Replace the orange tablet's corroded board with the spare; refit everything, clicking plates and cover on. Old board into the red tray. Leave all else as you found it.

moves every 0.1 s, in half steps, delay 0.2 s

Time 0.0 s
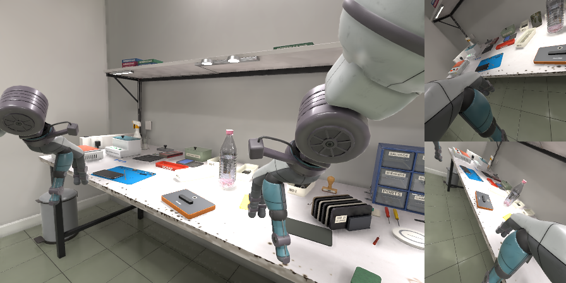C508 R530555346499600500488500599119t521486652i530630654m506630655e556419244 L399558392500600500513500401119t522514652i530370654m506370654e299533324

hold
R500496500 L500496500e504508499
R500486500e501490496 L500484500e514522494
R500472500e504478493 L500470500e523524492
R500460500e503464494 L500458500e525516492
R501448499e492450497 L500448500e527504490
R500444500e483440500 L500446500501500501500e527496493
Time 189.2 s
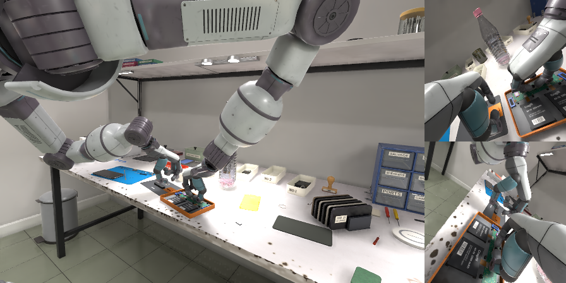C508 R484585442501599515436489576000t524544633i527572635m509555578e550445364 L456575459502600502438503422006t524461633i526423635m508445593e335554476

R499500496499500499500
R500500497
R500500500496500499500
R500502500492500500500
R500502503486500500500
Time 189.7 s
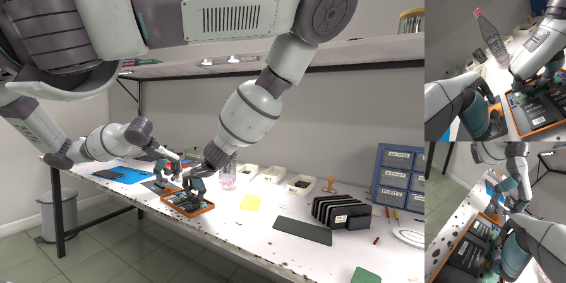C508 R484585441502599514436490576000t524544633i527572636m509555578e550444365 L456575459502600502438503422006t524461633i526423635m508445593e335554476

R499502504483500500500
R499502504486500500500
R499502504492500500500
R501504504494500500500
R501504504t501505498i501495498
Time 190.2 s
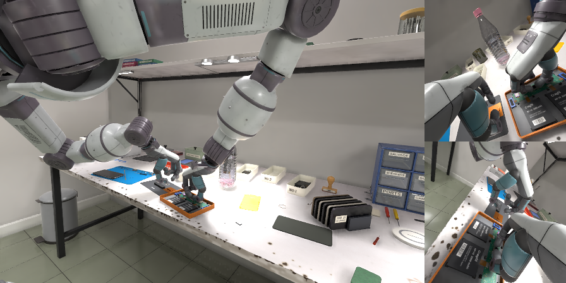C508 R484585441502600503436499577000t524544633i527572635m509555578e546438374 L456575459502600502438503422006t524461633i526423635m508445593e335554476

R500502503499500501500t500502499i500498499
R500498503t500499500i500501500
R500498500500500500500
R500498500t500499500i500502500
R500494500t500497500i500504500m500499504
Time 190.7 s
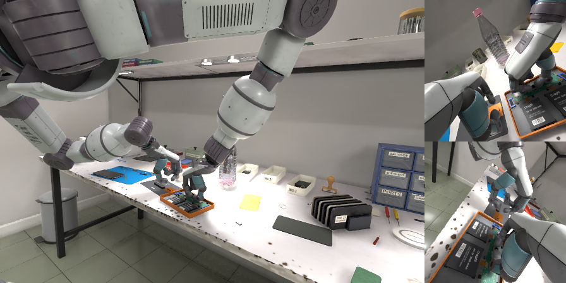C508 R484585442501600501436500577000t524543633i527572635m509555578e546438376 L456575459502600502438503422006t524461633i526423635m508445593e335554476

R500490500t500499500i500502500m500498508
R501488496501502501500t500496500i499504500m500499511
R504488490501502504500t500495500i499505500
R506490486501502504500m499501506
R506490483503502506500m499500504
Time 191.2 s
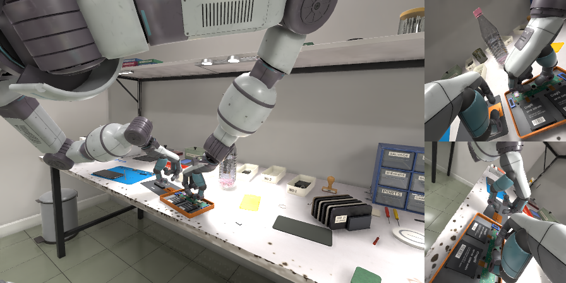C508 R485583441501600501436500577004t524540633i527576635m509554588e546436375 L456575459502600502438503422006t524461633i526423635m508445593e335554476

R506492486503502506500
R504494487501502504500
R501496493
hold
hold
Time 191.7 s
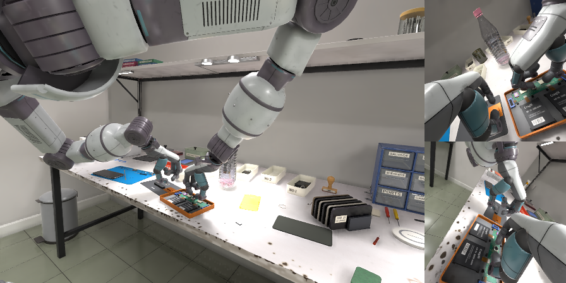C508 R486581437497600503438496578010t524536633i526580635m508554593e549439363 L456575459502600502438503422006t524461633i526423635m508445593e335554476

hold
hold
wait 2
R500490500 L499500501t500498500i500501500
R503480497 L497500503501500499500
R520476483 L496500504504500496500
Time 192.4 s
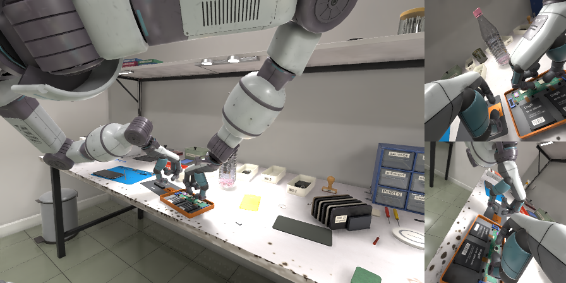C508 R485581437497600503438496578010t524536633i526580635m508554593e549439362 L456575459502600502438503422006t524461633i526423635m508445593e335554476

R537480466500502500500 L494500506506500494500i500501500
R552488451 L492502508507500493500
R562496441 L490506510508498492500
R565500438499500499500 L490512510508500492500
R565500438e493518394 L492516508507500493500
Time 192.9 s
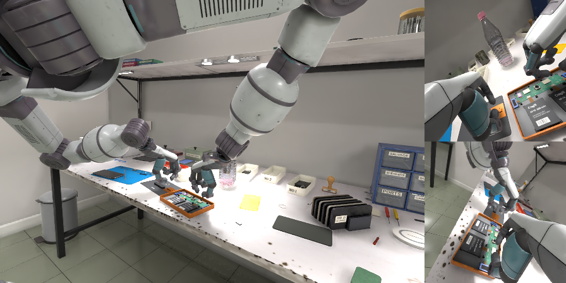C508 R494576430496600503438495579010t524536633i526580635m508554593e550437348 L455575461506600506438509422004t524459633i526424635m508445593e332554476

R564500439497500497500e489516401 L494518506506500494500
R564502442e486508418 L497520503
R564502442497502497500e483494435 L500522500
R562500441e482482448 L500522500
R559500443e483482458 L500518500
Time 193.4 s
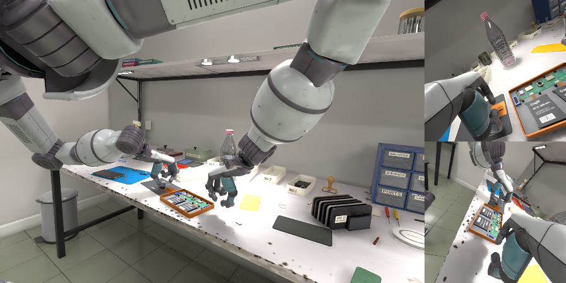C508 R510576414497600503438496579010t524536633i526580635m508554593e548443319 L454579463511599511439516423004t524459633i526424635m508445593e325555474

R555504448e486488466 L500516500
R541518462e493504476 L500514500
R525530477e500520489 L501510501
R511534492e506526500
R503528497e506522503
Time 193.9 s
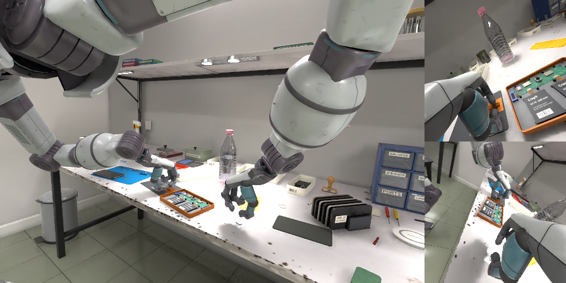C508 R522579402498600503439496579010t524536633i526580635m508554593e544442307 L454584462511599511439516423004t524459633i526424635m508445593e324556473

R500516500499500499500e504512504
Re501504501
hold
hold
hold
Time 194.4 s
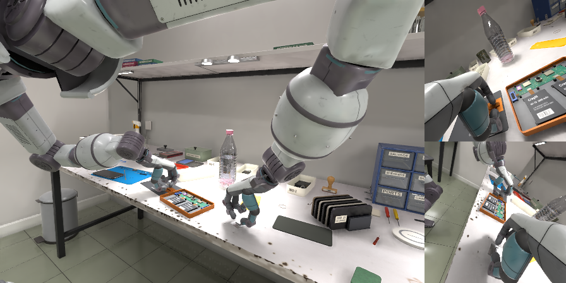C508 R523584401498600502439497579010t524536633i526580635m508554593e545447307 L454584463511599511439516423004t524459633i526424635m508445593e324556473

hold
hold
R501500501
hold
hold
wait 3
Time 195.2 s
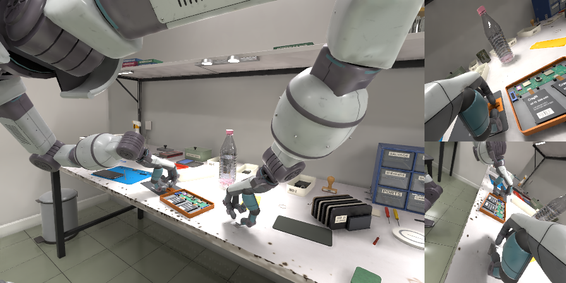C508 R524584402498600502439497579010t524536633i526580635m508554593e545447307 L454584463511599511439516423004t524459633i526424635m508445593e324556473

hold
R501506504500504500500 L500502506
R503510511500510500500 L503504511
R504516516500512500500 L504508518
R506516517500512500500 L506508520
R503516511 L506508517
R501512504 L504508513e500496506
L503510506e499496504
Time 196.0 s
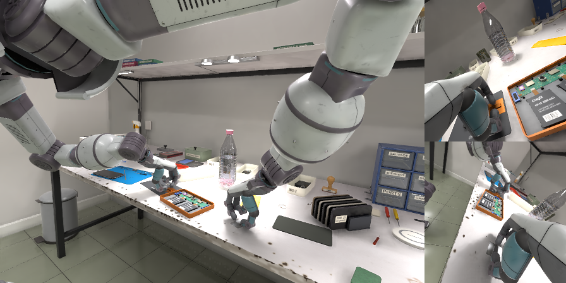C508 R524586404498600502445497584010t524536633i526580635m508554593e546449308 L455585466511599511439515423004t524459633i526424635m508445593e324555473

R500506500 L500510503500498500500
hold
hold
Lt500501501
Rt500504500
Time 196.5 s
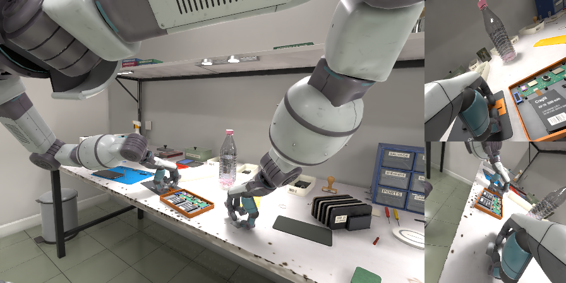C508 R525587405498600502446497584010t524536633i526580635m508554593e546451309 L455586467511599511439516422003t524458632i526424635m508445593e324555474

Rt500506500 Lt500502502
Rt500505500
Rt501500500i500499500
Rt501501499i500496499m500500498
Rm501500496 Lt499502502
Lt499498501i500503500
Rm500500496 Lt500496501i501505500
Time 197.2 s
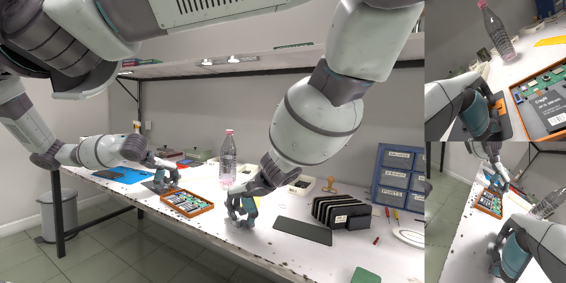C508 R524587405498600502446497584008t523538633i526580635m508554592e546451309 L455586467511599511439515422003t524458632i526424635m508445593e324555474

hold
Rm500500497 Lt500497501i500505500
Lt500498501i500499500
Lt500502500i500501499
Lt501500499i501504498m500500498
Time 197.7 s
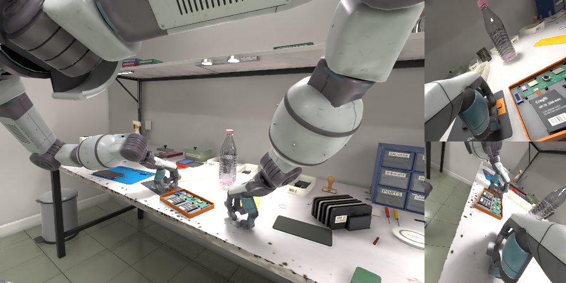C508 R524587405498600502446497584009t523538632i526580635m509554586e546451309 L455586468511599511439516422000t524454633i527428636m508445593e324555474

Lt501498499i501507497m501501496
R500502497 Lt501496499
R500496497 Lm500500496
R501484499 L500502497m500500496
R501466501t500502500i500498500m500501499 L499496499m500500496
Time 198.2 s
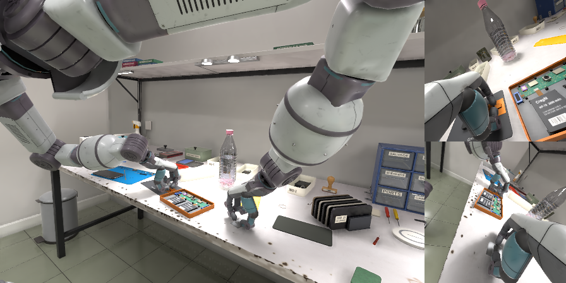C508 R524587405498600502446497584007t524538632i526579634m509554586e546451308 L455587468511599511439516422000t524455632i527428636m509446589e324555474

R490456510t500503500i500498500m500501498 L499486499m500500496
R473456524500498500500t500500501i500499501m500500508 L500472500
R456468538500494500500t500503501i500496501e506476534 L506464494t500494498i501506497m500500496
R449484545500492500500t500503501e511490548 L514464489
R463496534i500495500e510498538 L514476489t500494497m500500496
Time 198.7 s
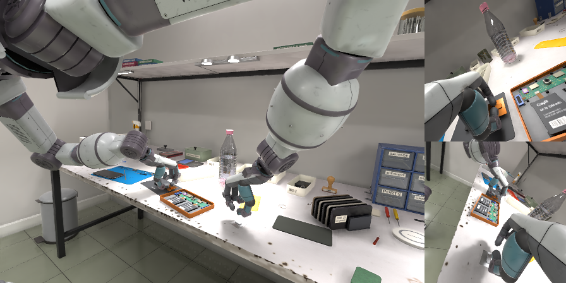C508 R521578408499600502445497584003t524541633i527576635m509554589e545443310 L455583467511599511439516422000t524455633i527429636m509446584e324555474

R484500516t500504500i501495500e504502516
Rt500504500i501495500e500508497
Ri501495500 L499498499m500498499
Rt500504500i500496500
Rt500504500
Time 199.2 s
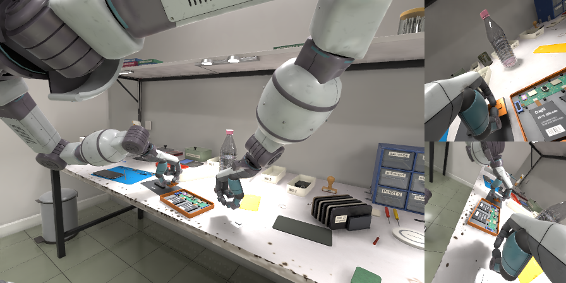C508 R515577414498600502443497582000t524546633i528568635m509554593e547441318 L457579466511599511439516422000t524455633i527429636m509446579e328555475

Rt500504500
Rt500501499i500497499m500500498 L500500500
Rt500501498m500500496
Ri501497498m500499496
Rm500500496
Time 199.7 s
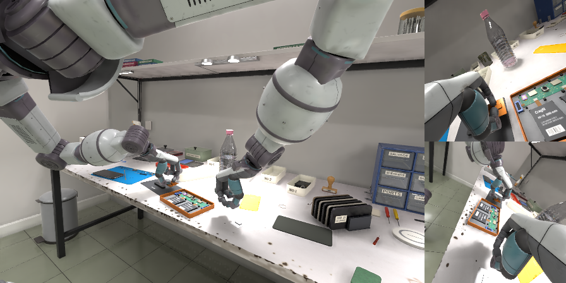C508 R515577414498600502443497582000t524549634i528566636m509554592e547441317 L457578466511599511439516422000t524455633i527429636m509444579e328555475

Rm500500497
Rm500501497
hold
hold
Rm500500499
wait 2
R504500496t501501500i500499500
R507502490t500496500i499506500m500500503
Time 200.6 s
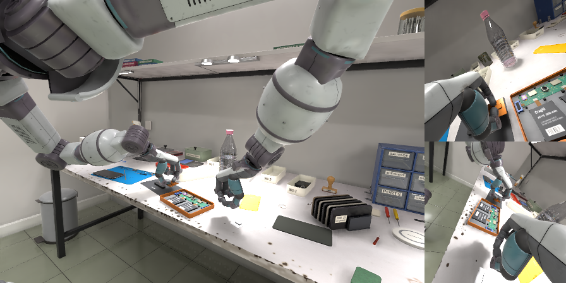C508 R515577413498600502443497582000t524549633i528565635m509555586e547441317 L457578466511599511439516422000t524455633i527429636m509444579e328555475

R513504482t500489501i498513500m500500506
R518508473t500488502i498514500m500500507
R524508470t500491500
R525508469
R525508469t500499499
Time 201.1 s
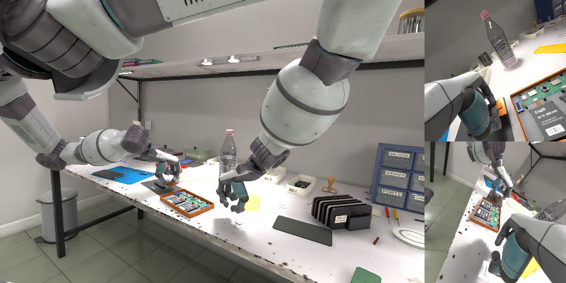C508 R518578409498600502443497582007t524538634i526578635m509554592e546443313 L457578466511599511439516422000t524455633i527429636m509444579e328555475

R525508469
R521512473
R517516477
R508518486
R504514493
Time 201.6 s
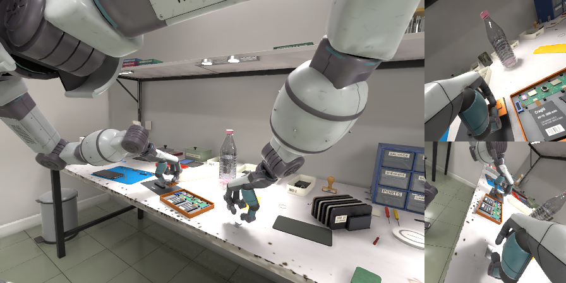C508 R524581402498600503443497582010t524536633i526580635m509554593e544445305 L457578466511599511439516422000t524455633i527429636m509444579e328555475

R501508499
hold
hold
R500500500
hold
Lt500493496
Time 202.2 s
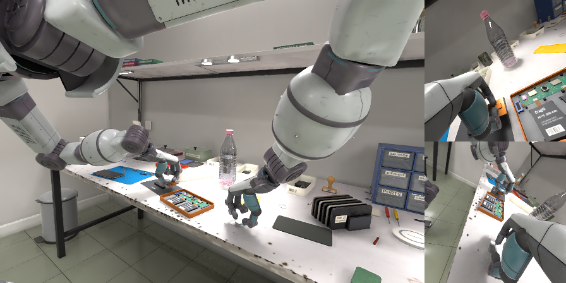C508 R525583401498600502443497582010t524536633i526580635m509554593e544447304 L457578466511599511439516422000t524455633i527429636m509444579e328555475

hold
hold
R499504507500502500500
R499510513
R497514517
R499514516500502500500
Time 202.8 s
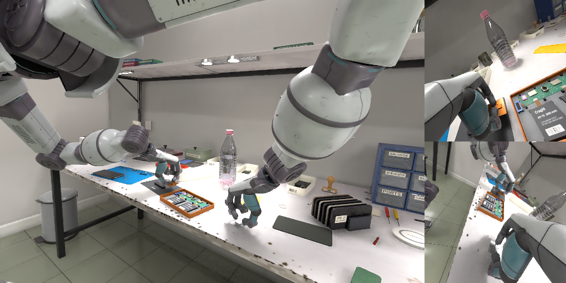C508 R525583401498600502443497582010t524536633i526580635m509554593e544447305 L457578466511599511439516422000t524455633i527429636m509444579e328555475

R499514510
R500512506
hold
hold
hold
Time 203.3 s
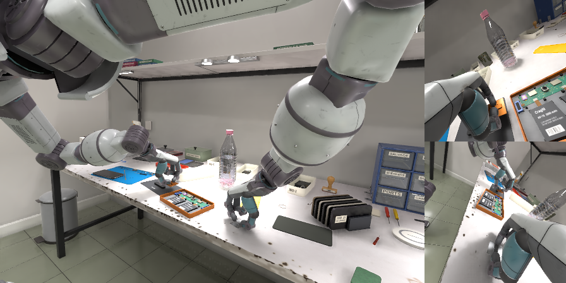C508 R524587404498600502444497583010t524536633i526580635m509554593e546452306 L457578466511599511439516422000t524455633i527429636m509444579e328555475

hold
hold
R499502499
hold
hold
Ri500501501
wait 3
R500504500i499501501
R500506500
R500508497
Ri499502501
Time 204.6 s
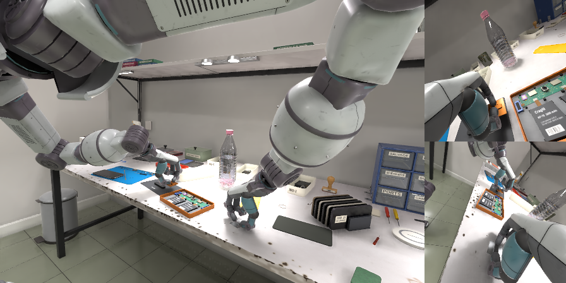C508 R524587404498600502444497583010t524536633i526579635m509554593e546452306 L457578466511599511439516422000t524455633i527429636m509444579e328555475

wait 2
R501504499t500503500i500498501
R500502500t500504501i500496501
hold
Rt500503500i500495500
Rt500498500i500499500
R501502499t500500499i500498499m500500499
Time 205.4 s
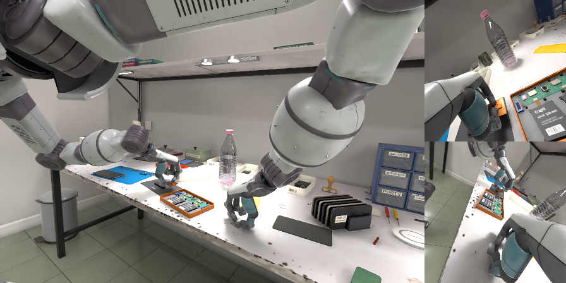C508 R524587404498600502444497583005t524540633i526577635m509554593e546452306 L457578466511599511439516422000t524455633i527429636m509444579e328555475

R501498499t501501499i501497499m500500497
R501488499m500499496
R500472500t501503499i501497499m500500496
R496460504t500504499i500496499m500500496
R480458517500498500500t500505498m500500496
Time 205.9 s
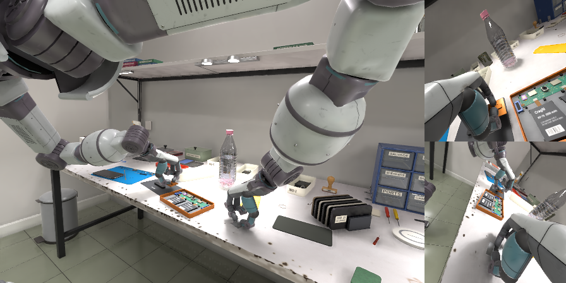C508 R524586404498600502444497583005t525539633i527575635m509554590e545451306 L457578466511599511439516422000t524455633i527429636m509444579e328555475

R465464533499496501500t500506498i500495498m500500496e504474527
R453478544499494501500t500507497i501494497m500500496e510494535
R450492547500494500500m500500496e514498548
R449500548500494500500m500500496e517494559
R448500549500494500500e516490572
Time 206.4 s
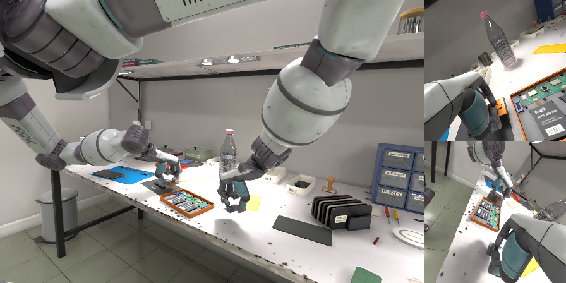C508 R517577411498600502442498581005t524539633i527575635m509554583e546443312 L457578466511599511439516422000t524455633i527429636m509444579e328555475

R443500551501494501500m500501498
R441500554501494501500
R441498557503494500500
R441500557503494500500
R448508549501494501500
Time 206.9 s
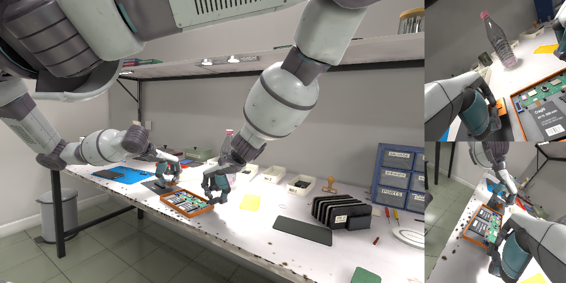C508 R502577424498600501437498578005t523539633i527575635m509555580e549440333 L457578466511599511439516422000t524455633i527429636m509444579e329555475

R462520535
R479526518
R493524507
R500516500
hold
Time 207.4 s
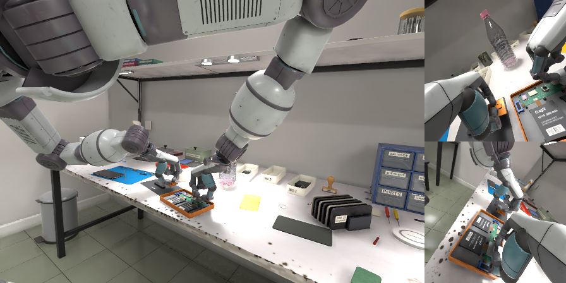C508 R492581433498600501435498576005t523539633i527575635m509555580e550439354 L457578466511599511439516422000t524455633i527429636m509444579e329555475

hold
hold
hold
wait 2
R499502501497500500500
R497502503494500503500
